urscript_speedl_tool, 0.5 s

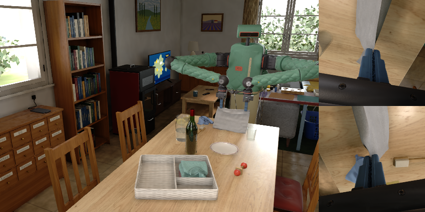R 488 629 2004, 0 100 -1, -38 -1 -93, 3. L 661 629 1933, 0 100 -1, 38 1 92, 2. Base. Camera 811, 0 30 95, 100 0 0

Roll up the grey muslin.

speedl(in_tool([0.002, -0.116, 0.092, 0.00, 0.00, 0.00]), a=5) # right
rq_move(255) # right
speedl(in_tool([-0.001, 0.118, 0.092, 0.00, 0.00, 0.00]), a=5) # left
rq_move(255) # left
set_base([0.000, 0.000, 0.000])
